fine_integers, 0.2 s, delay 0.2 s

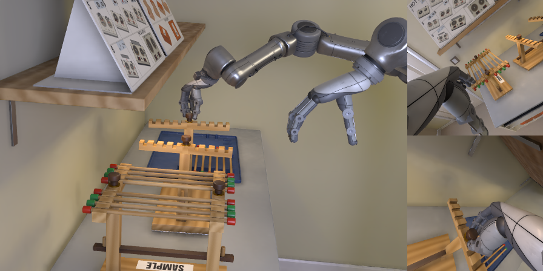R 840 -198 308, 0 -1 -100, 69 -73 0, 24, tips 15 31 134, 25 73 136, 6 69 135, -11 65 131. L 520 432 460, 0 0 -100, -100 0 0, 104, tips 9 10 133, 25 -112 135, 6 -113 135, -11 -113 131. Base. Camera 733 1394 755, 3 -95 -31, -100 -6 6
83956,-19777,30759,29138,11609,-53,2403,1532,3089,13412,2534,7288,13581,642,6936,13543,-1133,6537,13149,51958,43239,46001,22184,-22185,12,10370,877,990,13310,2490,-11246,13485,649,-11256,13531,-1139,-11329,13127,0,0,0

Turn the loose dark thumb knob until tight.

83761,-19981,30670,21885,22661,-4,3256,1427,2652,13408,2532,7700,13579,664,7465,13544,-1134,6984,13149,51903,43027,46089,22193,-22190,-3,10370,877,990,13310,2490,-11246,13485,649,-11256,13531,-1139,-11328,13127,10,-11,3
